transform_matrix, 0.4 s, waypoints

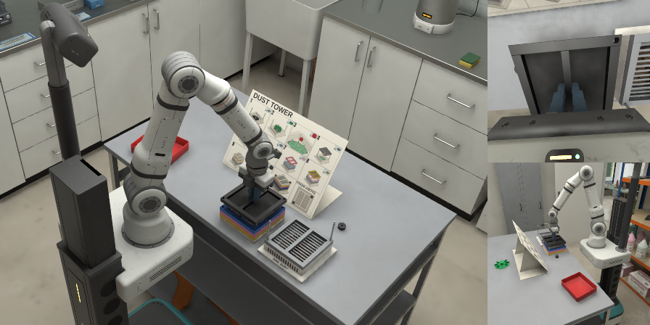R 381 -152 954, 0 0 -100, 2 -100 0, 11. Base. Camera -685 -1038 2283, 57 50 -65, 70 -72 6
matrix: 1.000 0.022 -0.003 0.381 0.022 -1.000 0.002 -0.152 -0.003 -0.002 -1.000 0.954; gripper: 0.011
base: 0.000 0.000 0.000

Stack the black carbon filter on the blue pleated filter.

matrix: 1.000 0.022 -0.007 0.381 0.022 -1.000 0.005 -0.152 -0.007 -0.005 -1.000 0.944; gripper: 0.008
